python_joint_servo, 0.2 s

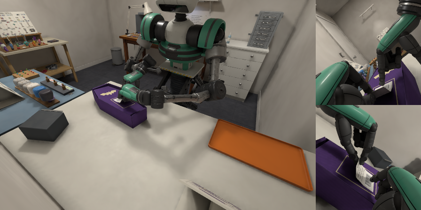R joints 33 22 -53 128 -19 -98 60, 472 -49 850, 33 -6 -94, 93 -16 33, 71, tips 15 -12 123, 15 103 125, 6 44 74, -10 41 66, -21 39 59. L joints 49 24 -33 82 106 -67 -70, 544 -3 881, 4 -62 -78, 0 78 -62, 0, tips 15 -42 124, 17 -51 125, 6 -45 63, -10 -43 56, -22 -42 51. Torso joints 197. Base. Camera 917 463 1272, -66 -47 -59, -59 80 3
right.servo_j([0.584, 0.384, -0.931, 2.229, -0.336, -1.705, 1.044])
right.gripper.move(0.071)
right.move_thumb(0.015, -0.012, 0.123)
right.move_index(0.015, 0.103, 0.125)
right.move_middle(0.006, 0.044, 0.074)
right.move_ring(-0.010, 0.041, 0.066)
right.move_little(-0.021, 0.039, 0.059)
left.servo_j([0.855, 0.423, -0.573, 1.424, 1.854, -1.176, -1.215])
left.gripper.move(0.000)
left.move_thumb(0.015, -0.042, 0.124)
left.move_index(0.017, -0.051, 0.125)
left.move_middle(0.006, -0.045, 0.063)
left.move_ring(-0.010, -0.043, 0.056)
left.move_little(-0.022, -0.042, 0.051)
torso.move(0.197)
base.move(0.000, 0.000, 0.000)

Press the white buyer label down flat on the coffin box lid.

right.servo_j([0.578, 0.388, -0.930, 2.210, -0.339, -1.679, 1.053])
right.move_thumb(0.015, -0.013, 0.123)
right.move_index(0.015, 0.105, 0.124)
right.move_ring(-0.010, 0.041, 0.065)
right.move_little(-0.022, 0.039, 0.059)
left.servo_j([0.855, 0.422, -0.578, 1.420, 1.849, -1.176, -1.215])
left.move_thumb(0.019, -0.058, 0.118)
left.move_index(0.020, -0.035, 0.118)
left.move_ring(-0.010, -0.042, 0.056)
left.move_little(-0.021, -0.042, 0.051)
